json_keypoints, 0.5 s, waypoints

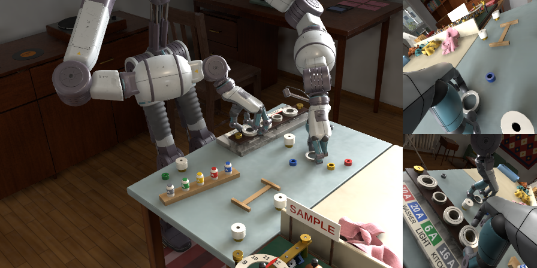R 533 -109 832, 0 0 -100, 94 34 0, 32, tips 21 23 139, 23 96 142, 9 55 79. L 749 -31 782, 0 -1 -100, -77 64 0, 30, tips 24 -23 136, 24 -92 137, 9 -54 84. Base. Camera 1503 -1176 1673, -65 57 -51, 68 73 -6
{"right": {"points": [533.0, -108.8, 952.1, 508.8, -118.2, 832.1, 557.7, -100.5, 832.1], "thumb": [20.6, 23.1, 139.4], "index": [23.1, 95.7, 141.5], "middle": [8.7, 55.4, 79.0]}, "left": {"points": [748.9, -30.3, 902.2, 730.0, -15.0, 782.1, 767.9, -46.9, 782.3], "thumb": [23.9, -23.4, 136.0], "index": [24.5, -92.4, 136.7], "middle": [8.8, -54.3, 83.7]}, "base": [0.0, 0.0, 0.000]}

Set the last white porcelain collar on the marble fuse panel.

{"right": {"points": [523.3, -162.0, 976.9, 498.1, -170.8, 856.7, 550.3, -151.5, 857.2], "thumb": [22.6, 19.2, 140.6], "index": [23.1, 95.6, 141.1], "middle": [8.7, 55.4, 86.1]}, "left": {"points": [740.4, -27.2, 936.1, 727.2, -16.7, 816.0, 753.8, -39.1, 816.2], "thumb": [24.3, -27.8, 135.2], "index": [25.1, -88.7, 136.4], "middle": [8.9, -55.3, 78.4]}, "base": [-0.1, -0.2, -0.001]}
